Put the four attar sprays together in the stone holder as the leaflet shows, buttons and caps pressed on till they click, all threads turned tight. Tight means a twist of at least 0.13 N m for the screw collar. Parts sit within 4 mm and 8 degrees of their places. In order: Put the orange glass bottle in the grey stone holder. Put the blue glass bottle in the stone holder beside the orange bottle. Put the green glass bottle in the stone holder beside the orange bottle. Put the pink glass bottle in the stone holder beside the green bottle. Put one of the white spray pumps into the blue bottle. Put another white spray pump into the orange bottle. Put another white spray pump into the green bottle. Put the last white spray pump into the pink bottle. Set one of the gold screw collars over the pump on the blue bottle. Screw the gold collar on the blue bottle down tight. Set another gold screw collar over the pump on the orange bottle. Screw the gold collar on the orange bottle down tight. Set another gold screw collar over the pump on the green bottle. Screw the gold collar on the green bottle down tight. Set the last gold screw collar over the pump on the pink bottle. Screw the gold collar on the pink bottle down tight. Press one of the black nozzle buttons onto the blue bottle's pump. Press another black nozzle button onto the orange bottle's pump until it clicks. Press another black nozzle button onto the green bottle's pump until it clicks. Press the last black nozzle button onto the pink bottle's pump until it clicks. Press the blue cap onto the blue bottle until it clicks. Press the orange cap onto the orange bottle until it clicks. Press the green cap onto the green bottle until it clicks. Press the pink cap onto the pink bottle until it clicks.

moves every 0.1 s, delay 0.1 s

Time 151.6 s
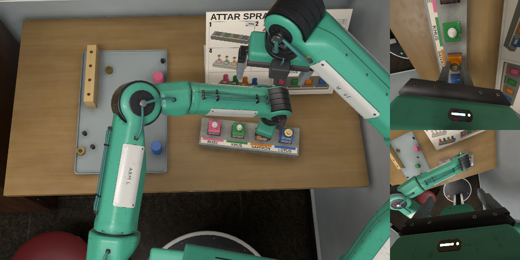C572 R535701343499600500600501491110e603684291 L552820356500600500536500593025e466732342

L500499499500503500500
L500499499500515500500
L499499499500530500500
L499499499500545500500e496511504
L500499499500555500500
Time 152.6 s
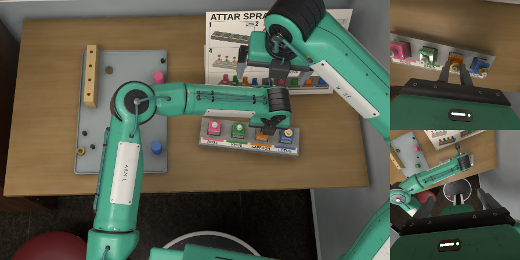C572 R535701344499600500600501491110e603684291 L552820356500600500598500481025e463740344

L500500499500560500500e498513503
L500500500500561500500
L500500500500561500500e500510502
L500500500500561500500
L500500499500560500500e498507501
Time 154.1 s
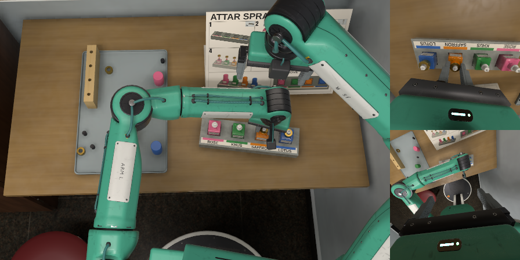C572 R536701343499600500600501491110e603685291 L552820356500600501407500536025e461752346

L500500500500551500500e500503500
L500500499500540500500
L500500499500523500500
L500500499500508500510
hold
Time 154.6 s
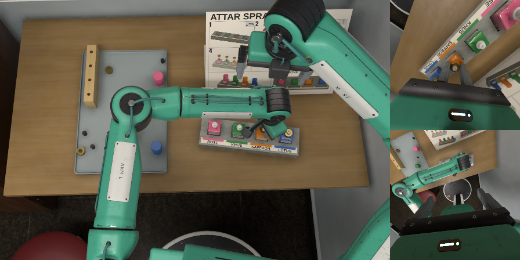C572 R535701343499600500600501491110e603685291 L553820356500600500452500588031e461754347

hold
hold
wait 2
L499498500500486500500
L499498500500471500500
L499498499501457499500e498496500
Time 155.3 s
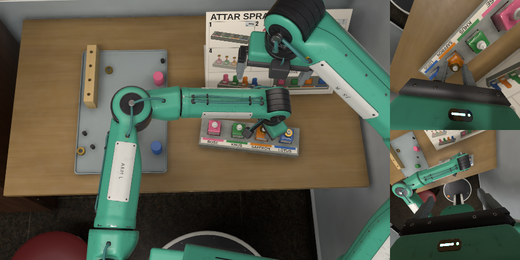C572 R535701343499600500600501491110e603685291 L553820356500600500446500584035e461754347

L499499498501448499500
L499499499500444500500e502496500
L499500499499443500500
L499498499500443500500e500494499
L499499499500443500500
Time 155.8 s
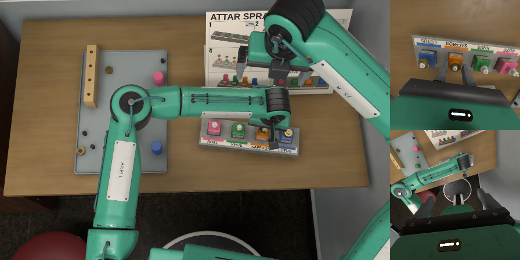C572 R535701343499600500600501491110e604683291 L552820356501600500400501508035e460752347

L500498499500443500500
L500499499500443500500e501494499
L500499499500444500500
L500499499500443500500
L499499499500443500500e502494499
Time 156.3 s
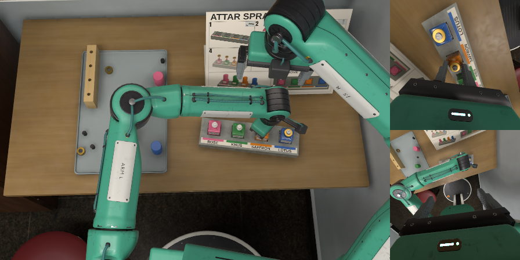C572 R535701343499600500600501491110e603684291 L552820356501600500442501418035e461749346

L499499499500443500500
L500499499501443500500
L499500499500443500500e502495499
L499499499500443499500
L499498499500443499500e502491498
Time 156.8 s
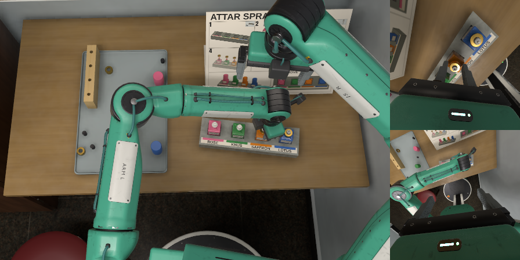C572 R536701343499600500600501491110e603684291 L552820356500600501541500409035e462746345

L499499499500443500500
L500499499500443500500
L500499499500443500500e503492498
L499499499500443499500
L499499499500443499500e504491498
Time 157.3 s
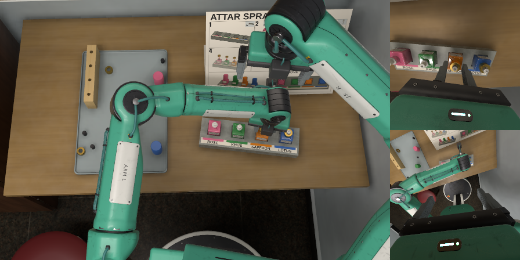C572 R536701343499600500600501491110e603684291 L552820356500600501599500490035e463741344

L499500499500443500500
L500499499500443500500e506490497
L500499499500445500500
L500498499500453500500
L499499499500463499500e503492497
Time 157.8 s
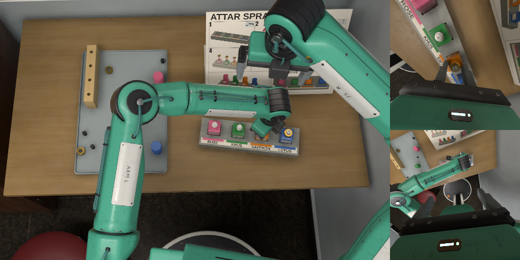C572 R536701343499600500600501491110e604684291 L552820356500600500560500580035e465735343

L499499499501479499500
L499499499501492500479
L500499499500499500500
hold
hold
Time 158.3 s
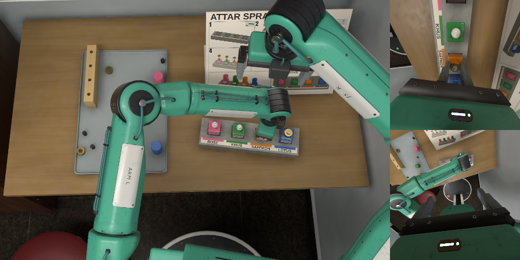C572 R536701343499600500600501491110e603684291 L552820356501600501528499596026e466732342

L499499499500503500500
L499499499500514500500
L499499499500528500500
L499499499500542500500
L499499499500552500500e497512504
